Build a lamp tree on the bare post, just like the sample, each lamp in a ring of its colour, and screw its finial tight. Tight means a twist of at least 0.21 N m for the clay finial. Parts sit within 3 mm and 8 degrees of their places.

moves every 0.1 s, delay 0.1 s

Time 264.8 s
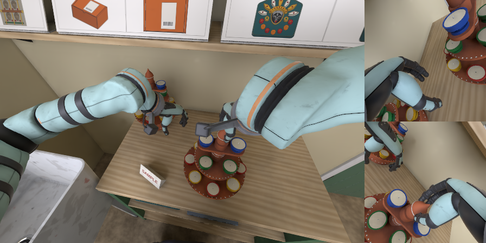C548 R524568302500600501512499599021t510522604i520556605m503556604e593503273 L493588323500600500420500440049t513492604i518430605m504430605e404563294

hold
R500503499t513527489i497481493m500492497
R500501499t505510498i498494498m500497499
R500499499t500499500i500501500m500501500
R501498499t501499500
R501498499t502498500i501502500m500502500
R500498499t502498500i500502500m500503500
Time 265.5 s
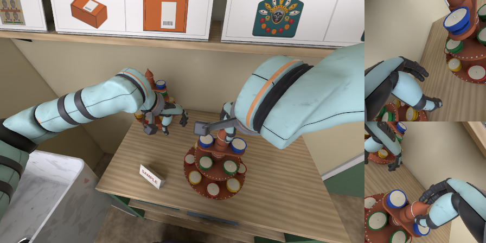C548 R524568302500600500513500599024t508521604i520557605m503557605e593502272 L493588322500600500420500440049t513492604i518430605m504430605e404563294

Rt502494500i500506500m500506500
Rt502489500i499511500m500511500
Rt502490500i499510500m500511500
Ri498506500m500506500
hold
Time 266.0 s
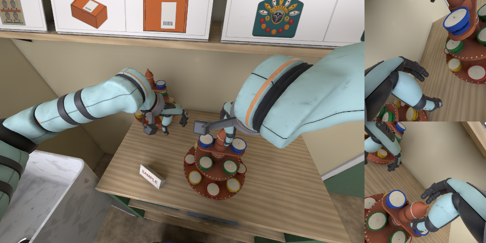C548 R524568302500600500514500599044t512511604i519567605m503568605e592502272 L493588322500600500420500440049t513492604i518430605m504430605e404563294

R501496498i499501500
R504485498
R508473498
R517465497
R527462497
